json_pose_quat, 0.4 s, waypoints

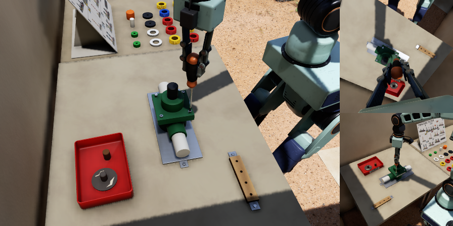R 437 14 264, 0 0 -100, -53 85 0, 28. Base. Camera 726 516 717, -27 -62 -74, -92 40 1
{"arm": {"position": [0.437, 0.014, 0.264], "rotation": [0.002, -0.275, 0.961, 0.001], "gripper": 0.028}, "base": [0.000, 0.000, 0.000]}

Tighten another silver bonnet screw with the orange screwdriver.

{"arm": {"position": [0.436, 0.013, 0.270], "rotation": [-0.004, -0.333, 0.943, -0.001], "gripper": 0.000}}
